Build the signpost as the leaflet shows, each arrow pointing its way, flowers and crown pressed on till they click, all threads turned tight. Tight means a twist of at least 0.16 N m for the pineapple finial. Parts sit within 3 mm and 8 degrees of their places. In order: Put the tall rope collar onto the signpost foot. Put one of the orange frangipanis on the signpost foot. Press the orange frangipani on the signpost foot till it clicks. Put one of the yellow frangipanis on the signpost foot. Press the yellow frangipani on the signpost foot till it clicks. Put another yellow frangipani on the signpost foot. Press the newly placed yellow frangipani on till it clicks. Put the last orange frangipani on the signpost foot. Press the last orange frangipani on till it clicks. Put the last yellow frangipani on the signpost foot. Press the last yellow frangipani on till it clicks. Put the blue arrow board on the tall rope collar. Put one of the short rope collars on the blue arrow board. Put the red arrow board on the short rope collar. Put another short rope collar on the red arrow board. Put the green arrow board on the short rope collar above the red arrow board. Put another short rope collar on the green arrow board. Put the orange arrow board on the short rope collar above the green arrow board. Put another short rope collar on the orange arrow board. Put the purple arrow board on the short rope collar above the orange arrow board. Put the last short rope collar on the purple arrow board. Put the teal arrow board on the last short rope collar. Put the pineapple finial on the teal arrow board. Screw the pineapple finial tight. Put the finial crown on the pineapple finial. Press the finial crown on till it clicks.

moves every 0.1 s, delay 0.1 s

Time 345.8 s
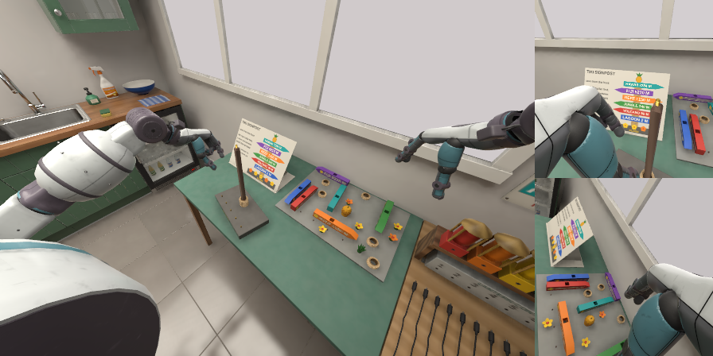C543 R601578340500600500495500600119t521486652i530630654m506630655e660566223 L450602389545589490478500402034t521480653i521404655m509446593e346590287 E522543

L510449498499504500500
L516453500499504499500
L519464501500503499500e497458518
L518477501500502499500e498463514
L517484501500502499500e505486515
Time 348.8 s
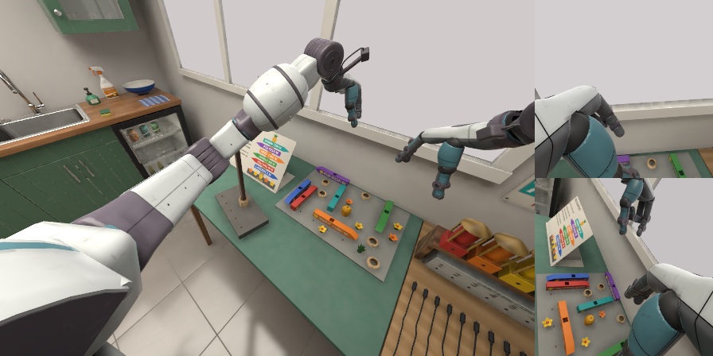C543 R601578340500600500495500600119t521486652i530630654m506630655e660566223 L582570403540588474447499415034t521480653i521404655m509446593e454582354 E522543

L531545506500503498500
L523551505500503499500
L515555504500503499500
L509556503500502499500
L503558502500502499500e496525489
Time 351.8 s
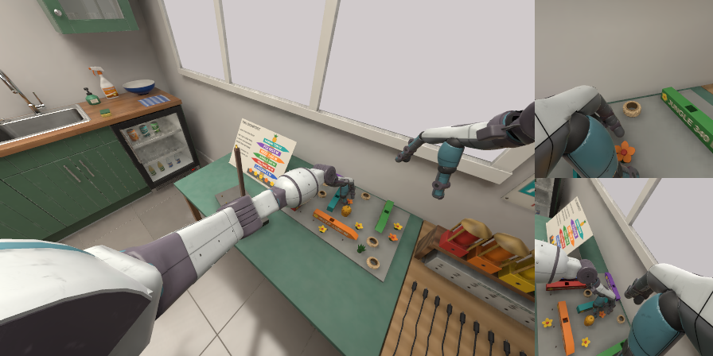C543 R601578340500600500495500600119t521486652i530630654m506630655e660566223 L606678399536587466432500427033t521479653i521405655m509446593e478617330 E522543

Lt500498500i500502500
L500501500t500495500i500505500
L500502500
L500502500t500495500i501505500
L500501500t500496500i501505500
L500501500t500496500i501505500
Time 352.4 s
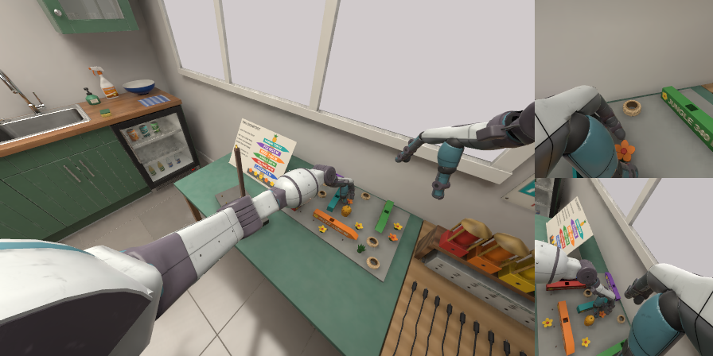C543 R601579340500600500495500600119t521486652i530630654m506630655e660566223 L606679399536587466432500427024t521473654i522411655m509446593e478617330 E522543

Lt500495500i500504500
Lt500495500i500504500
Lt500499500i500501500
Lt500495499i501506499m500500499
L500499500t501490497i502511497m500501496
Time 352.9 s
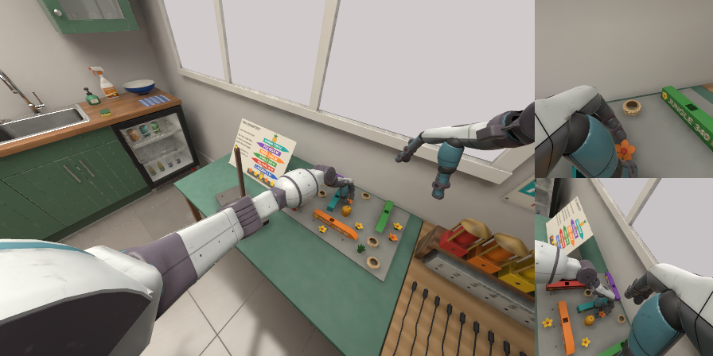C543 R601578340500600500495500600119t521486652i530630654m506630655e660566223 L606679399536587466432500427020t522470654i523414655m509446593e478617330 E522543

L500492500t501486497i502514497
L500482500t501487497m500500496
L500468500t501486497i502513497m500500496
L500457500m500500496
L500449500m500500496
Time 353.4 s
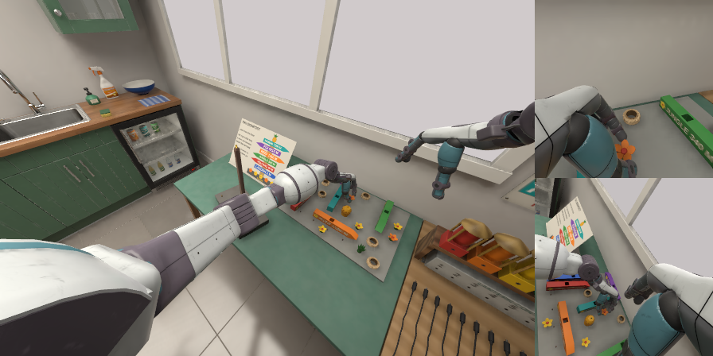C543 R601578340500600500495500600119t521486652i530630654m506630655e660566223 L606669399537587467432500427018t522469653i523416655m509446587e475616332 E522543

L500447499499501500500
L500446500m500500496e493482515
L500446500e494480515
L500446500i501513497m500500497e497480514
L500446500m500499498
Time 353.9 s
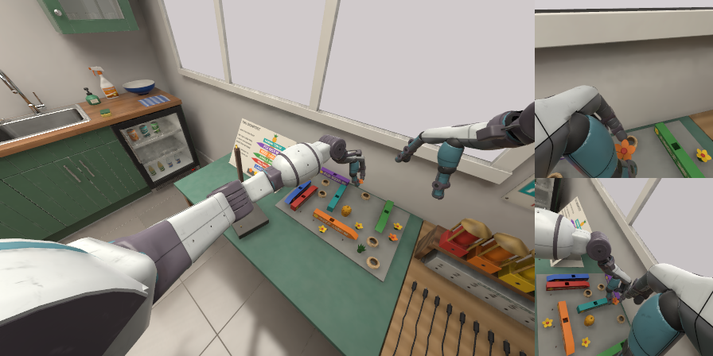C543 R601579340500600500495500600119t521486652i530630654m506630655e660566223 L606637399537587466432500427018t521469653i523416655m509446581e470606340 E522543

L501445500500501500500
L501445500
L499445500499501500500m500499499
L496446501499501500500
L492447501e496475513
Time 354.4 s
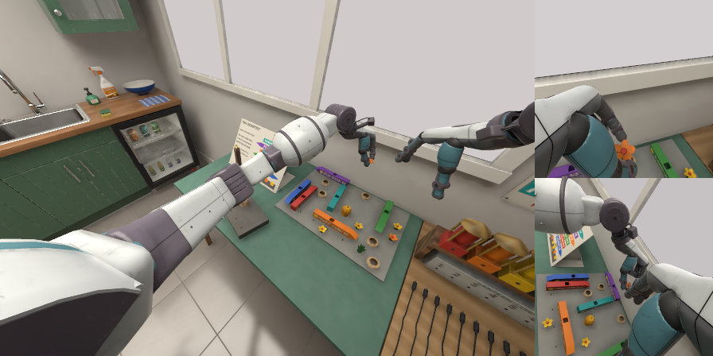C543 R601579340500600500495500600119t521486652i530630654m506630655e660566223 L605607399536587466431500428019t521469653i523416654m509444579e471595346 E522543

L486448501
L478450502500501500500
L472454503
L464461503
L457468504
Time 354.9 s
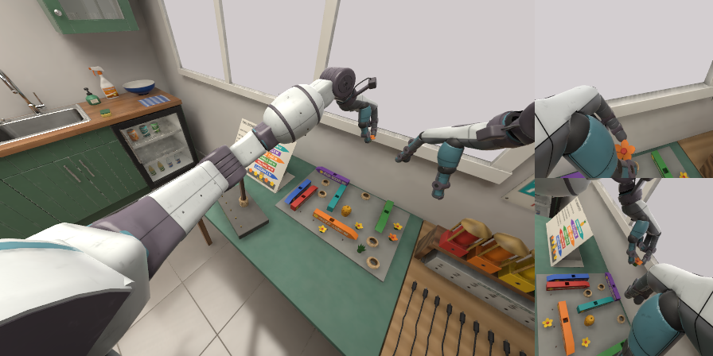C543 R601579340500600500495500600119t521486652i530630654m506630655e660566223 L593581400536587466431501428019t521469653i523416654m509444579e462585352 E522543

L452477504499501500500
L449483505
L446491505e458499502
L445495505
L445499505499501501500
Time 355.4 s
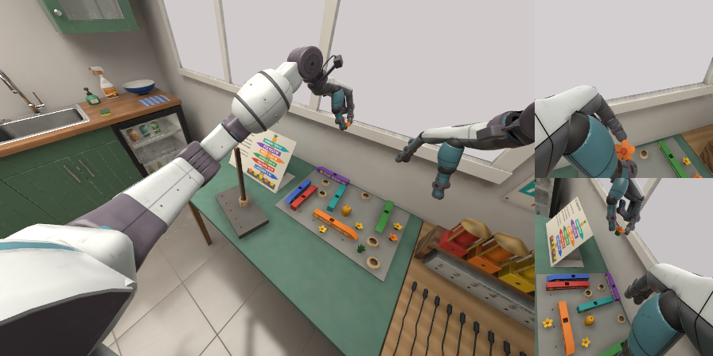C543 R601579340500600500495500600119t521486652i530630654m506630655e660566223 L568572402536587466430501428019t521469653i523416654m509444579e445584354 E522543

L445500505
L446501505
L446501505500501500500
L445502505
L444502505
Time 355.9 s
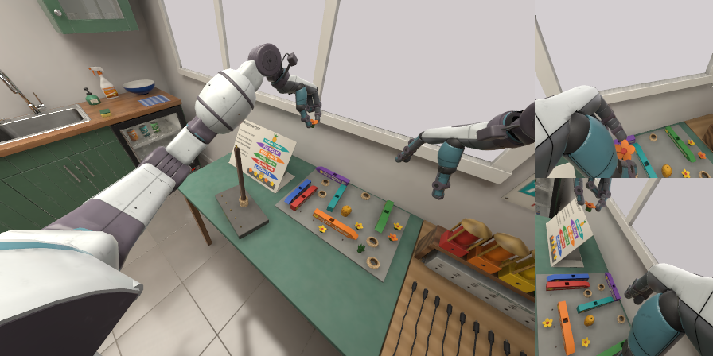C543 R601578340500600500495500600119t521486652i530630654m506630655e660566223 L535572405536587466430501429019t521469653i523416654m509444579e418587349 E522543

L445501505499501501500
L445501505
L445501505499501500500
L445502505e463495485
L446501505
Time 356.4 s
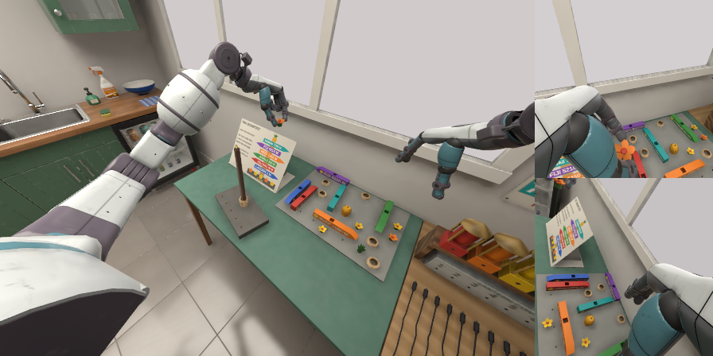C543 R601579340500600500495500600119t521486652i530630654m506630655e660566223 L505572407536587465429500429019t521469653i523416654m509444579e397586342 E522543

L446500505500501500500
L446501504
L446500504499501501500
L446501505499501501500
L446503505
